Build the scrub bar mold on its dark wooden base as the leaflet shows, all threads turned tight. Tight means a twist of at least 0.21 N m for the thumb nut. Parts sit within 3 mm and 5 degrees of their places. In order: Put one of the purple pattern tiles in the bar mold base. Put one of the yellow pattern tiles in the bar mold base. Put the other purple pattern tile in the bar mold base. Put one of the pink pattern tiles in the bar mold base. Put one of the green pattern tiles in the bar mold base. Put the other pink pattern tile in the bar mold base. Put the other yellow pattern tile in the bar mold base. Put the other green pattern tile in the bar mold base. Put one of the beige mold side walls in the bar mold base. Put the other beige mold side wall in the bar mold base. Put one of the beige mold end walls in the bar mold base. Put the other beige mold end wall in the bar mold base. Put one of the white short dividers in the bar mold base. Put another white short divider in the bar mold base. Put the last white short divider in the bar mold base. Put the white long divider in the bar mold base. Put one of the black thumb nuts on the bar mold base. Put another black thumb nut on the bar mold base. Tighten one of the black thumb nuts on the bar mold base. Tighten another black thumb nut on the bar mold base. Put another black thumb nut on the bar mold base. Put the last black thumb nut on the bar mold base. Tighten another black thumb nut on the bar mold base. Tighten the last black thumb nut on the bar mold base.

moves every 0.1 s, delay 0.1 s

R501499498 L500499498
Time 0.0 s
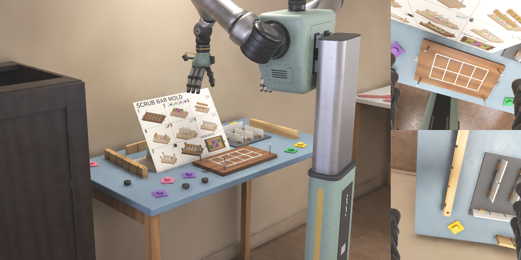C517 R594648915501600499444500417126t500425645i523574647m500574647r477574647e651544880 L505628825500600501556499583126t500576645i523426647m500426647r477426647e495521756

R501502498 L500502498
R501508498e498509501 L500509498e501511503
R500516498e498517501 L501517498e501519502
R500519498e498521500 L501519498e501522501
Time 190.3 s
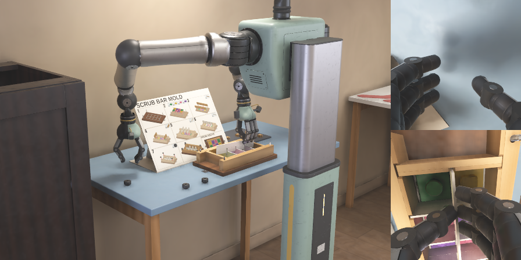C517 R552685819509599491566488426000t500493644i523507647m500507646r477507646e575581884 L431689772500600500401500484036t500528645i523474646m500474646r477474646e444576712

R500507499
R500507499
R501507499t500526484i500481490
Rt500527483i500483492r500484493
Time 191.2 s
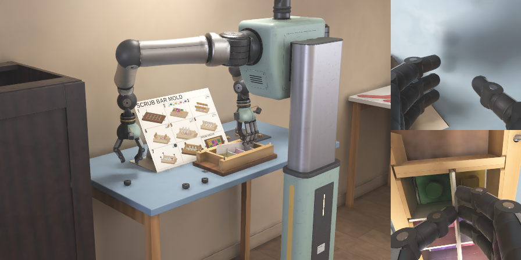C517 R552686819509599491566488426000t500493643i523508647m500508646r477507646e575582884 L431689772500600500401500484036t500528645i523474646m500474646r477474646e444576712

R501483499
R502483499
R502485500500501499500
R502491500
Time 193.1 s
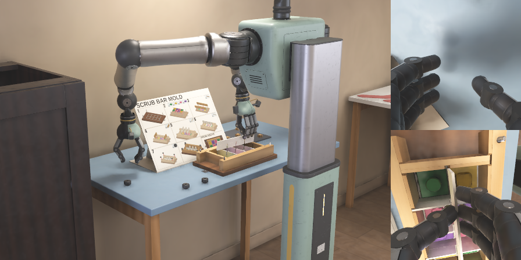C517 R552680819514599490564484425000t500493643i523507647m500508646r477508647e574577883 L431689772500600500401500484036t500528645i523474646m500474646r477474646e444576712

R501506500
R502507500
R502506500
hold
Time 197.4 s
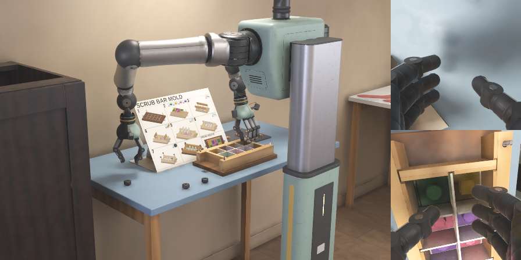C517 R554680822516598491563483425036t500472645i523526647m500526646r477526647e579575886 L431689772500600500401500484036t500528645i523474646m500474646r477474646e444576712

R527485550502500505500
R530493553503500505500
R530497555504500505500
R529499554504500506500
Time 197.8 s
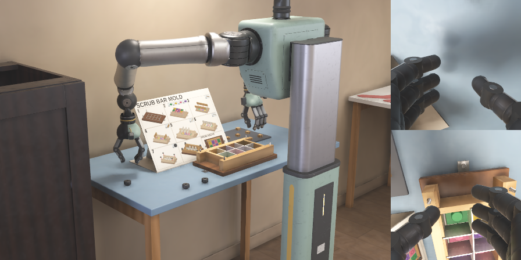C517 R565674844509599495564490424036t500472645i523526647m500526646r477526647e609569894 L431689772500600500401500484036t500528645i523474646m500474646r477474646e444576712

R528499552503500505500e574498501
R527499551503500505500e568498494
R524500544e555499492
R518500533502500502500
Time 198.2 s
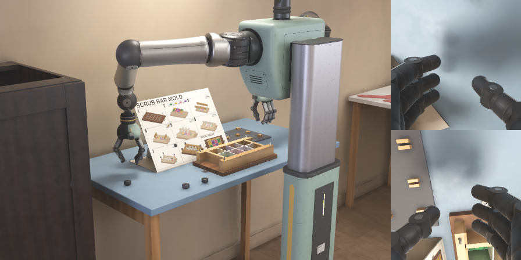C517 R577674866501600499564498423036t500472645i523526647m500526646r477526647e639569892 L431689772500600500401500484036t500528645i523474646m500474646r477474646e444576711

R511500520
hold
hold
hold
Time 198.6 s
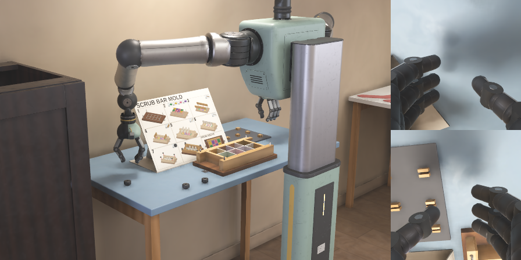C517 R581674873500600500564500423036t500472645i523526647m500526646r477526647e644569890 L431689772500600500401500484036t500528645i523474646m500474646r477474646e444576712

hold
hold
hold
R500499499
hold
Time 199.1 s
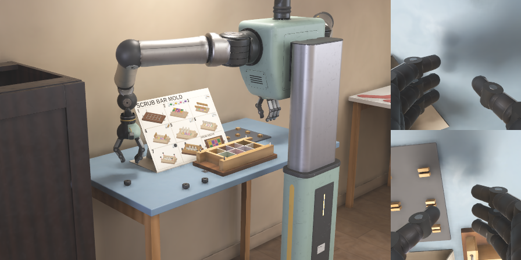C517 R581674873500600500564500423036t500472645i523526647m500526646r477526647e644569890 L431689772500600500401500484036t500528645i523474646m500474646r477474646e444576712

hold
hold
B500500505
B500499519
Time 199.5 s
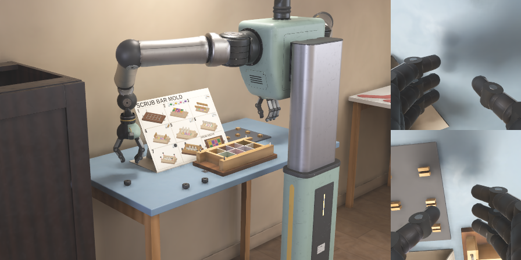C517 R581674873500600500564500423036t500472645i523526647m500526646r477526647e644569890 L431689772500600500401500484036t500528645i523474646m500474646r477474646e444576712

B500498537
B499498549
R500499499 B499499551
B500499542
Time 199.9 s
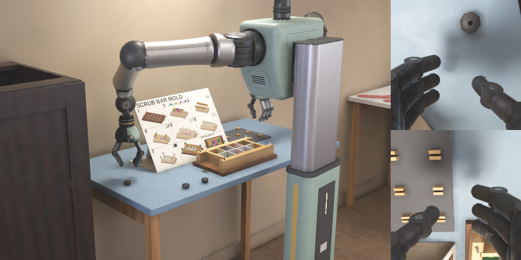C517 R570674873500600500571500430036t500472645i523526647m500526646r477526647e631569896 L431689758500600500403500475036t500528645i523474646m500474646r477474646e449576699

B500499525
hold
hold
hold
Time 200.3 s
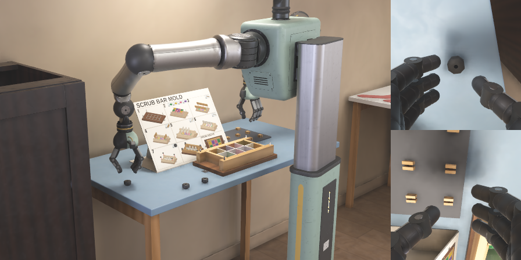C517 R561674871500600500577500436036t500472645i523526647m500526646r477526647e620569899 L431689745500600500406500467036t500528645i523474646m500474646r477474646e455576688

hold
hold
R490499507500504500500 L499502498500494500500
R478499516500509500500 L498505498500487500500
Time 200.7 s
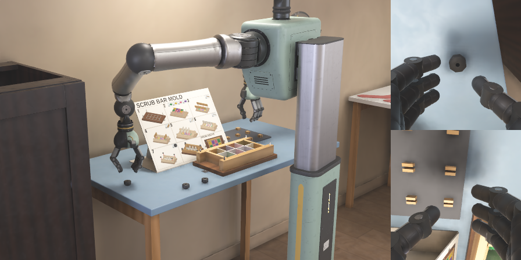C517 R561674871500600500577500436036t500472645i523526647m500526646r477526647e619569899 L431689745500600500406500466036t500528645i523474646m500474646r477474646e455577688

R463499525500517500500 L499507499500485500500
R453500530500524500500 L500507500500487500500
R446499529500529500500e453498498 L500503500500492500500
R442498524500533501500e450498495
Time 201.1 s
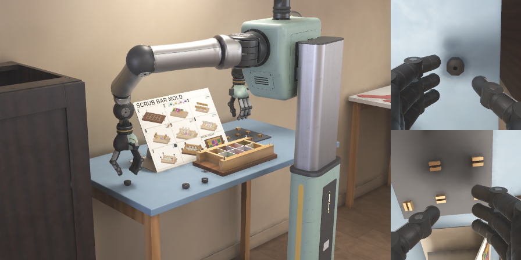C517 R546674881501600500559499420036t500472645i523526647m500526646r477526647e609569900 L431691745500600500414500450036t500528645i523474646m500474646r477474646e454578688

R440498517500537501500
R438499513500539501500
R437499510501538500500 L501499500
R437501509501538500500
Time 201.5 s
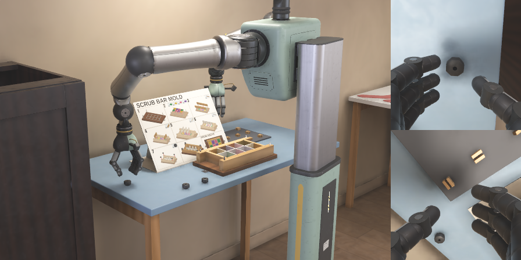C517 R517674891501600499503499400036t500472645i523526647m500526646r477526647e580571895 L431692745500600500415500447036t500528645i523474646m500474646r477474646e455578688

R439505507500536501500
R441511506500534501500e439515464
R453519505501527501500
R463527505501521501500
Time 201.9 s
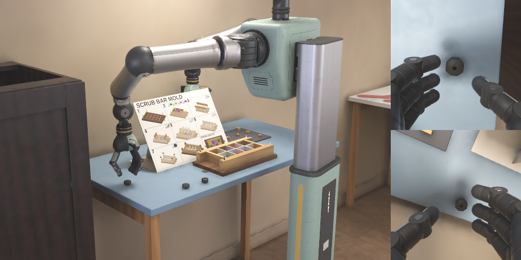C517 R490678895501600499453500412036t500472645i523526647m500526646r477526647e555578882 L430692745500600500415500447036t500528645i523474646m500474646r477474646e454578688

R477531505501515501500
R489528503501509501500
R499520502501504501500
hold
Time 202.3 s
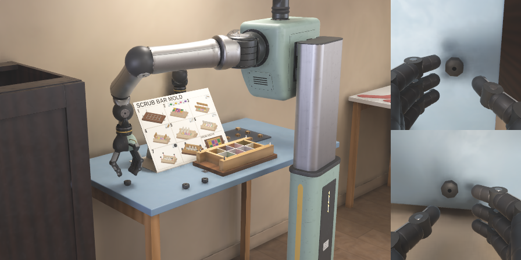C517 R481689896501600499437500422036t500472645i523526647m500526646r477526647e545587872 L430692745500600500415500448036t500528645i523474646m500474646r477474646e454578688

hold
R503499500
hold
hold
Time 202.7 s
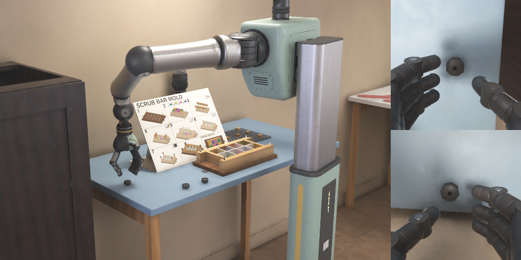C517 R481692896500600500436500423036t500472645i523526647m500526646r477526647e545589871 L431692745500600500415500448036t500528645i523474646m500474646r477474646e454578688

hold
hold
R504499500
hold
hold
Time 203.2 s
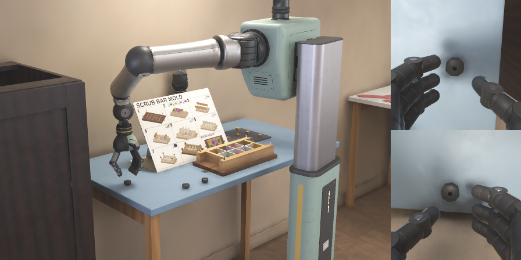C517 R481692896500600500436500423036t500472645i523526647m500526646r477526647e545589871 L431692745500600500415500448036t500528645i523474646m500474646r477474646e454578688

hold
R507508499500494500500 L502510500
R511517500500490500500 L503520500500501501500
R509523500500493500500 L503522500
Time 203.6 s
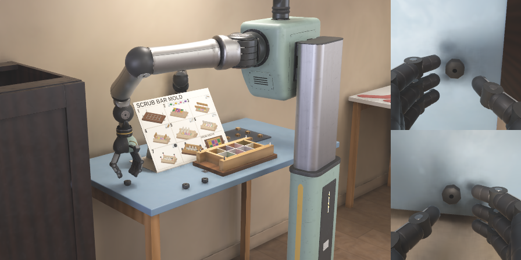C517 R483694896500600500441500420036t500472645i523526647m500526646r477526647e546589872 L431695745500600500415500448036t500528645i523474646m500474646r477474646e454579689

R504522500500497500500 L501518501
R502513499 L501510500
hold
hold
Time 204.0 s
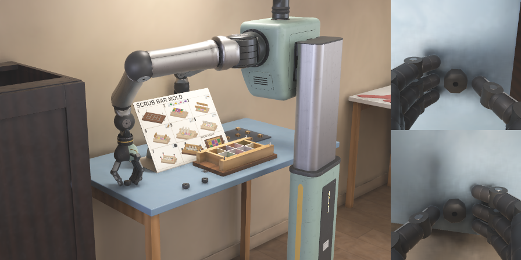C517 R483702896500600500444500417036t500472645i523526647m500526646r477526647e545595869 L431702745500600500414500448036t500528645i523474646m500474646r477474646e454582691

hold
L502499501
hold
L501499501
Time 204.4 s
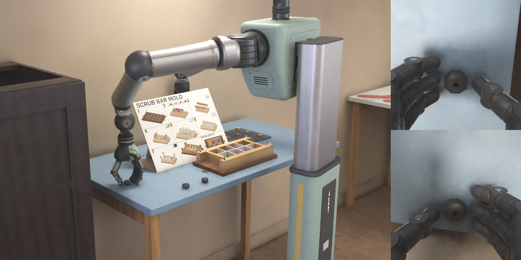C517 R483702896500600500444500417036t500472645i523526647m500526646r477526647e545595869 L431702745500600500414500448036t500528645i523474646m500474646r477474646e454582691

L501499501
R503499499
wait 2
Rt500504500i500496500m500497500r500496500 Lt500497500i500503500m500503500r500503500
Rt500505500i500494500m500495500r500495500 Lt500495500i500504500m500505500r500505500
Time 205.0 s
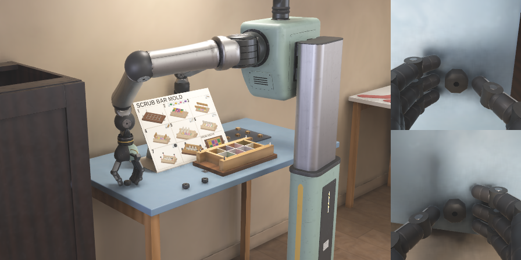C517 R483702896500600500444500417036t500472645i523526647m500526646r477526647e545595869 L431702745500600500414500448036t500528645i523474646m500474646r477474646e453583692

Rt500505500r500495500 Li500504500
Rt500505500i500495500m500495500r500495500 Lt500496500i500504500m500505500r500505500
Rt500501500i500499500m500500501r500499500 Lt500496500i500504500m500504500r500504500
Rt500507498i500496499m500497499r500496499 Lt500497499i500501500m500501500r500502500
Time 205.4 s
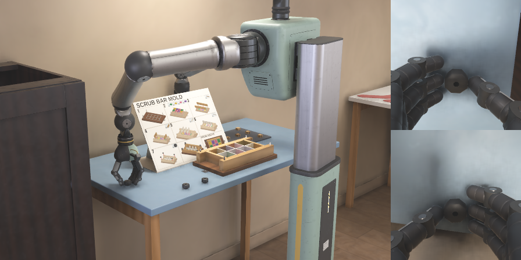C517 R483702896500600500444500417025t500478645i523520647m500521646r477520647e545595869 L431702745500600500414500448026t500523645i523479646m500480646r477480646e453583692

Rt500514495i500492498m500492498r500492498 Lt500488496i500505498m500506498r500506498
Rt500518493i500490497m500490497r500490497 Lt500480492i500510497m500511497r500510497
Rt500513495i500493498r500494498 Lt500480492i500510497m500512496r500510497
Rt500509497 Lt500485494m500516495
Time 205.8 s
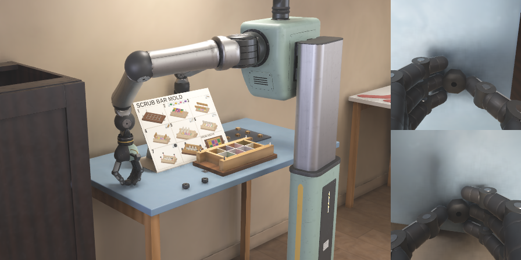C517 R483702896500600500444500417020t500484643i523513645m500522647r477513645e545595869 L431702745500600500414500448021t500517643i523484645m500479647r477485645e453583692

Rt500503500i500501501m500489498r500501501 Lt500491497i500502500m500515496r500502500
Rt500500501i500503502m500491498r500503502 Lt500497499i500498501m500514496r500498501
Rt500499501m500492498r500503502 Lt500499501i500496502m500512497r500496502
Ri500503501m500493498r500503501 Lt500501501i500495502m500511497r500495502
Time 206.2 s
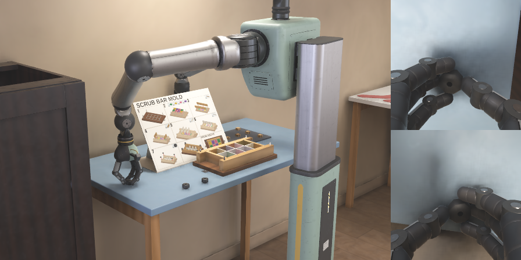C517 R483702896500600500444500417021t500483644i523512646m500523648r477513645e545595869 L431702745500600500414500448021t500515643i523489644m500476648r477490644e453583692

Rt500499500i500503500m500494498r500503500 Lt500501501m500509498
Rm500495499 Lt500501500i500497501r500497501
R503493499500497500500i500502500m500496499r500502500 L501492499500499500500i500497501m500506499r500497501
R504481499500493500500 L502480499500498500500
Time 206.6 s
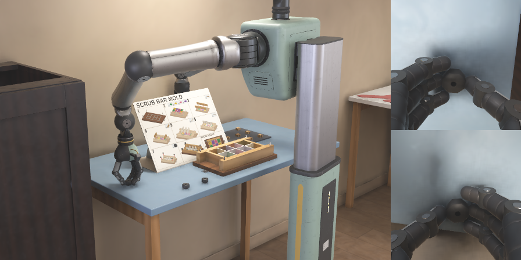C517 R484702896500600500445500417023t500480645i523515646m500521647r477516646e545594870 L431701745500600500414500448022t500519645i523485646m500479647r477486646e454582691

R506471499500483501500t500501500 L504463502500494500500t500499500m500504499e501484494
R510466499500469501500m500496499 L507448506500489500500
R515468498500459500500t500502499 L514443513500484500500t500499500i500499500r500499500
R519472497500456499500 L523446521499480500500m500503499
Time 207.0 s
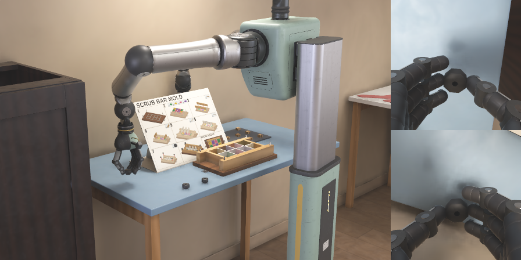C517 R486690896500600500476500403023t500480645i523516646m500521647r477516646e552581879 L433684747500600501422500438023t500520645i523483646m500480647r477484646e455575686

R522479496500456499500m500497499e514470513 L532457531499478500500r500499500
R523484496500456500500m500496499e517475513 L539470539499476500500e489489530
R524488496500456500500t500504499i500499500r500499500e519484513 L544482543499474500500e486490539
R524490497500456500500m500495499e520492513 L546491546500473500500e486488548
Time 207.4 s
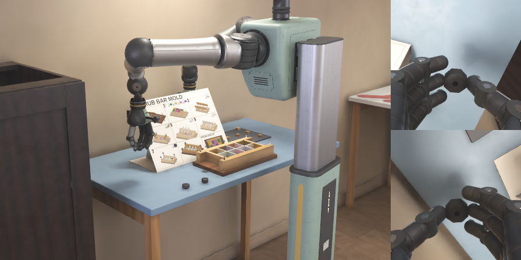C517 R495681894500600501541501409022t500480645i523516646m500521647r477516646e561570886 L447668761499600500447500415023t500521645i523482646m500480647r477483646e452570695

R524492497500456500500t500505499e518492511 L546497546500472499500e488490554
R525495496500456500500t500504499e518495510 L546499545500472499500e491496558
R525496495500456499500t500502499m500496498e517495509 L547500545500472500500e494495561
R524496495500456499500t500501500i500501500m500496499e515493507 L547500545500473500500e499493564
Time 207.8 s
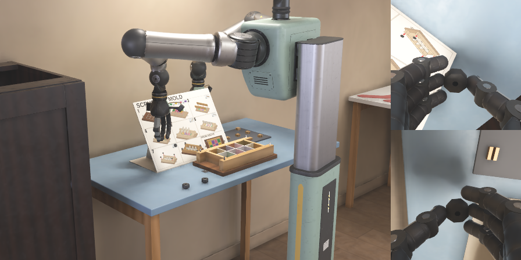C517 R505679892500600500589500454022t500481645i523515646m500521647r477515646e571567891 L467667781500600500485500401023t500521645i523482646m500480647r477483647e449566720

R524498496500456500500r500501500e517496508 L545499544501474500500e505497563
R525499496500456500500t500501500e518498508 L546499545501475500500e509503562
R526499495500455500500m500497499e519501508 L546499545501478500500e514507562
R526499495500456500500e519501507 L545500544500481500500e517506559
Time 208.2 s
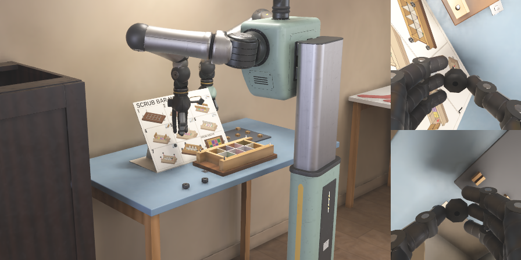C517 R514678891500600500600500510023t500480645i523516646m500521647r477516646e577565894 L484667798499600500519500402023t500521645i523482646m500480647r477483647e451566741

R526499495500456499500e520504508 L539499538500485500500e520496551
R528499495500455499500 L529499527501490500500e518493537
R530499493500456500500e524502507 L517499515501494500500e511496520
R531498492500458500500e528501507 L506499504
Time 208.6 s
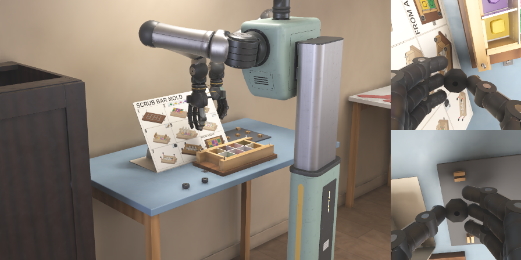C517 R527678889500600500566500575023t500480645i523516646m500521647r477516646e590565898 L502667815499600500541500409023t500521645i523482646m500480647r477483647e461565765

R531499492500463500500e528504506 L501499499
R526499494500471500500e525508505
R517499496500483499500e515507503
R508500498500493499500
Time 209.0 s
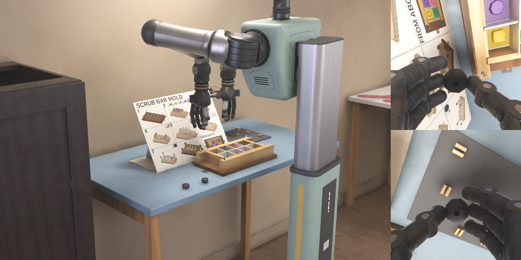C517 R539678886500600500523500597023t500480645i523516646m500521647r477516646e601568900 L503667816499600500542500409023t500521645i523482646m500480647r477483647e461565765

hold
L499499499
hold
hold
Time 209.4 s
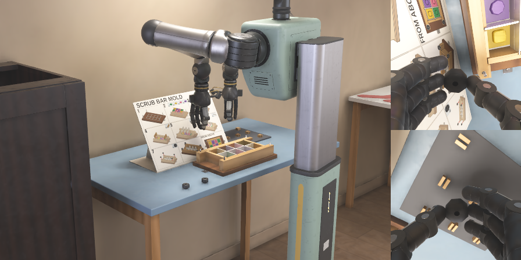C517 R540678886501600499520500598023t500480645i523516646m500521647r477516646e601568900 L503667816499600500542500409023t500521645i523482646m500480647r477483647e461565765

hold
R499498499 L500499497
L499499496
hold
R500499498501499501500 L500500498
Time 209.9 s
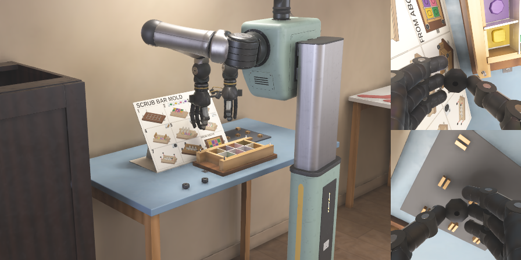C517 R539678886501600499520501598023t500480645i523516646m500521647r477516646e601568900 L503667815499600500542500409023t500521645i523482646m500480647r477483647e461565764

hold
R501499498500500500500
B496502500
B485508500
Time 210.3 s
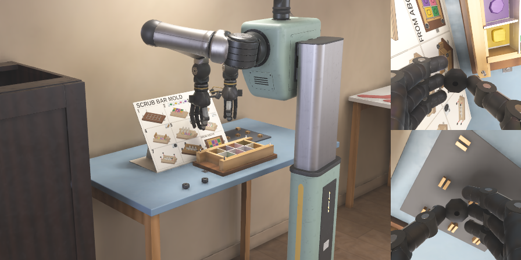C517 R539678886500600500519500598023t500480645i523516646m500521647r477516646e602568899 L503667815499600500542500409023t500521645i523482646m500480647r477483647e461565764

B472515500
B461521500
B453526500
B448529501
